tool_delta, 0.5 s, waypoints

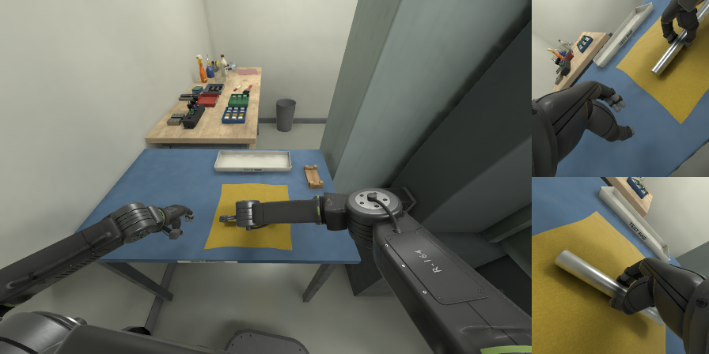R -55 587 373, 0 100 0, 6 0 100, 16, tips 12 25 104, 19 54 105, 6 53 105, -9 36 47, -18 35 43. L -267 528 305, 0 100 0, -16 0 -99, 34, tips 13 -16 105, 20 -63 105, 5 -63 105, -8 -33 55, -18 -33 50. Base. Camera 604, 0 70 71, 100 0 0

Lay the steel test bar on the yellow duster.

R500500498500500500522t501491499i500512500m500510499r500500504l501498504 L500501500500500500499t500500500i500500500m500500500r500500500l500500500 B500500500
